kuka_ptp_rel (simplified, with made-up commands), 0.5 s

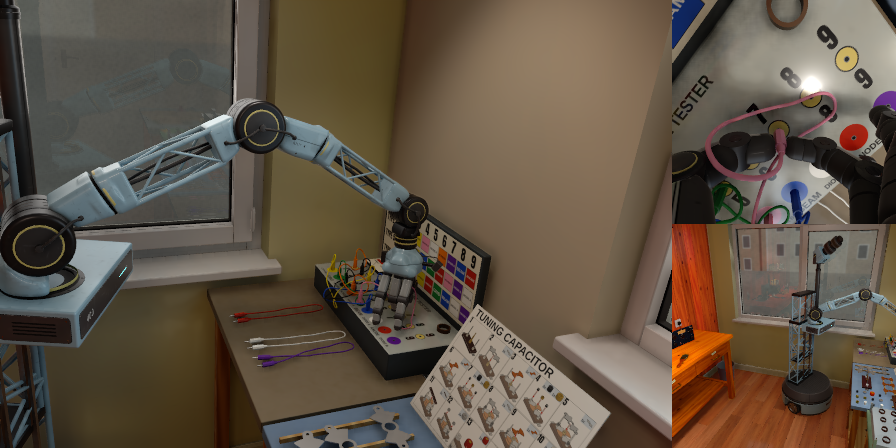R joints -26 60 -7 64 0 57 141, 868 296 866, 4 -10 -99, -49 -87 7, 6, tips 0 -19 158, 30 94 176, 0 10 159, -30 94 176. Torso joints 502. Base. Camera 608 -1118 1631, 4 93 -35, 100 -2 8

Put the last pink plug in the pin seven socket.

PTP_REL {A1 -0.09, A2 1.44, A3 -0.09, A4 -0.20, A5 0.21, A6 -1.17, A7 0.08}
GRIP(0.0)
